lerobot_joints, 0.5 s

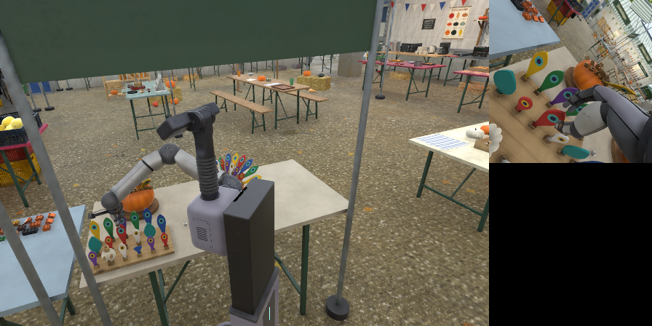R joints 124 -2 46 84 -81 -72 120, 548 18 166, 1 0 -100, 70 -71 0, 25, tips 13 20 105, 20 57 106, 5 59 105, -8 34 55. Torso joints 766. Base. Camera -431 710 936, 39 -81 -43, -91 -41 -5
{"j1.pos": 124.3, "j2.pos": -2.0, "j3.pos": 45.5, "j4.pos": 83.8, "j5.pos": -81.3, "j6.pos": -71.7, "j7.pos": 119.6, "grip.pos": 31, "thumb_x.pos": 12.5, "thumb_y.pos": 20.0, "thumb_z.pos": 104.6, "index_x.pos": 20.3, "index_y.pos": 57.1, "index_z.pos": 105.8, "middle_x.pos": 5.0, "middle_y.pos": 58.8, "middle_z.pos": 105.2, "ring_x.pos": -8.5, "ring_y.pos": 33.7, "ring_z.pos": 55.1, "t1.pos": 765.7, "forward.pos": 0.0, "left.pos": 0.0, "turn_left.pos": 0.0}

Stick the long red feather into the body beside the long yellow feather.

{"j1.pos": 120.6, "j2.pos": -3.8, "j3.pos": 42.7, "j4.pos": 83.4, "j5.pos": -82.9, "j6.pos": -68.3, "j7.pos": 122.5, "grip.pos": 7, "thumb_x.pos": 12.6, "thumb_y.pos": 29.3, "thumb_z.pos": 104.6, "index_x.pos": 20.3, "index_y.pos": 44.3, "index_z.pos": 105.3, "middle_x.pos": 5.0, "middle_y.pos": 49.3, "middle_z.pos": 105.3, "ring_x.pos": -8.4, "ring_y.pos": 33.7, "ring_z.pos": 55.2, "t1.pos": 765.7, "forward.pos": 0.0, "left.pos": 0.2, "turn_left.pos": 0.0}
